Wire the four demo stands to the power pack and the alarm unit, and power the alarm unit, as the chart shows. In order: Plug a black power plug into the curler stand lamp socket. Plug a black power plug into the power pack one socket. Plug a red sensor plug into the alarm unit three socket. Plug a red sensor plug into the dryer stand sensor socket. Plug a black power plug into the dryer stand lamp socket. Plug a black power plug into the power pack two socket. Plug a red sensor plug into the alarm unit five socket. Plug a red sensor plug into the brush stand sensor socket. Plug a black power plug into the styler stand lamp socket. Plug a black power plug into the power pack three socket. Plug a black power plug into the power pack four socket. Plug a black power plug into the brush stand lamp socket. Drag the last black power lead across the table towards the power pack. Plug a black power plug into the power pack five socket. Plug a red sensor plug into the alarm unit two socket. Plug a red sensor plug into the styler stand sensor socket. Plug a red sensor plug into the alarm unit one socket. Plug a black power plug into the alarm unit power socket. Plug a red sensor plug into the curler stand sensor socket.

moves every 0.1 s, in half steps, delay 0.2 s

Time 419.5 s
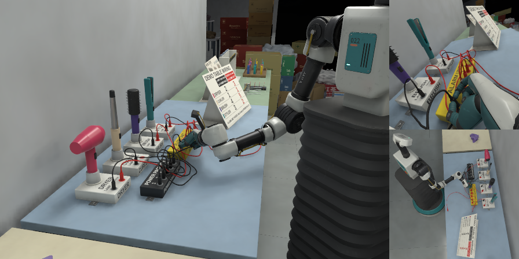C520 R486628563422559520523498597001t519535607i519556608m507545563r490543556l478542551e593594550

R505500494t501518489
R507502492t501519489i504482487
R510504493
R511506492499500498500
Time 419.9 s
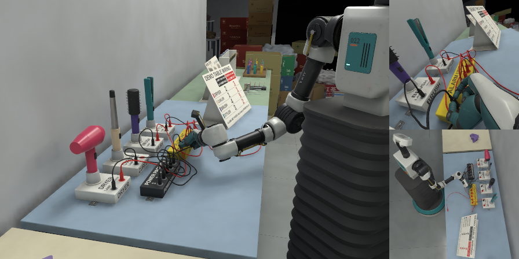C520 R486627563422559520523498597001t519535607i519556608m507545563r490543556l478542551e593594550

R511510492
R510514493
R506514495
hold
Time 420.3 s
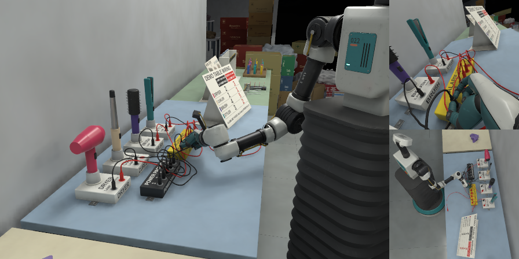C520 R487628562422559520523498597001t520535607i519557608m507545563r490543556l478542551e594594550

hold
hold
hold
Rt499517490i504481486
hold
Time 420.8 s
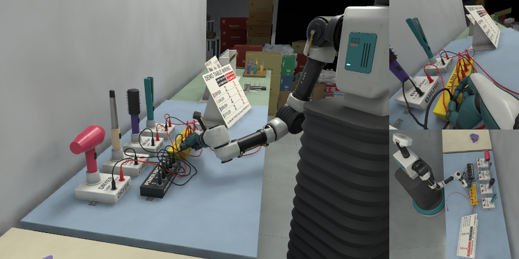C520 R488629562422559520523498597001t521535606i519557608m507545563r490543556l478542551e595594549

hold
R505506494503500498500t499521487i505478483
R505508494508500497500t499522486i505478481
R505512494509500496500
